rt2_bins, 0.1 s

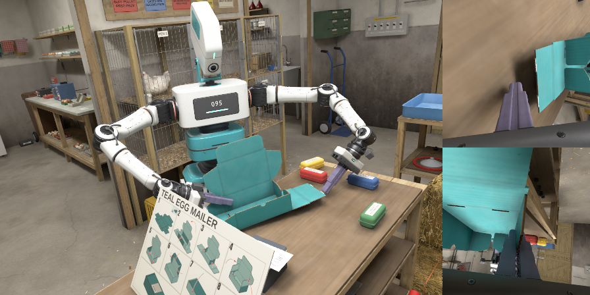R 440 -68 62, -2 90 -43, -100 -2 -1, 3. L 498 314 45, 2 -68 -73, 2 -73 68, 0. Base. Camera 1477 -339 671, -91 23 -34, 28 95 -10

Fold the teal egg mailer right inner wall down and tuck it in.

0 128 128 128 128 128 128 255 128 117 128 128 128 128 255 128 128 128
